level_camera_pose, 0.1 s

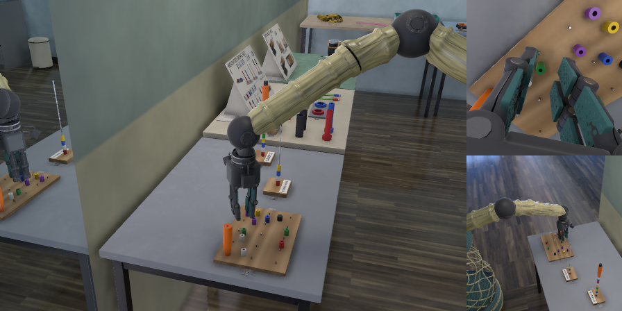R 33 669 1058, 1 100 0, 96 -1 29, 27. Camera 744, 0 43 90, 100 -1 0
R508667515501600500596499529027

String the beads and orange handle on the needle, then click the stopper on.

R508674514500600500596500529027
